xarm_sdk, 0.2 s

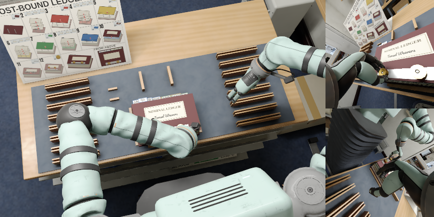R 377 -245 160, 0 0 -100, -35 94 0, 40, tips 12 13 104, 20 65 105, 5 65 105. L 327 41 97, 0 0 -100, -79 -61 0, 17, tips 13 -24 104, 21 -54 105, 5 -53 105. Base. Camera 57 90 1132, 32 -8 -95, -21 -98 1
right.set_servo_cartesian([377.4, -245.0, 159.8, 179.8, -0.1, -159.4])
right.set_gripper_position(420)
right.move_thumb(12.4, 12.9, 104.0)
right.move_index(20.2, 65.5, 105.3)
right.move_middle(5.5, 65.2, 104.9)
left.set_servo_cartesian([327.5, 41.4, 96.9, -179.7, 0.1, -52.1])
left.set_gripper_position(176)
left.move_thumb(12.9, -24.2, 104.2)
left.move_index(20.5, -53.7, 105.3)
left.move_middle(4.6, -53.3, 105.2)
base.move(0.0, 0.0, 0.0)

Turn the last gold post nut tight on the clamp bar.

right.set_servo_cartesian([377.5, -244.9, 159.8, 179.8, -0.2, -159.4])
right.move_thumb(12.4, 13.0, 104.1)
right.move_index(20.6, 66.0, 105.4)
right.move_middle(4.9, 65.4, 105.0)
left.set_servo_cartesian([328.0, 41.2, 97.4, -179.7, -0.1, -52.1])
left.set_gripper_position(234)
left.move_thumb(12.9, -20.6, 104.5)
left.move_index(20.8, -56.5, 105.5)
left.move_middle(4.5, -55.8, 105.5)
base.move(0.1, 0.0, 0.0)
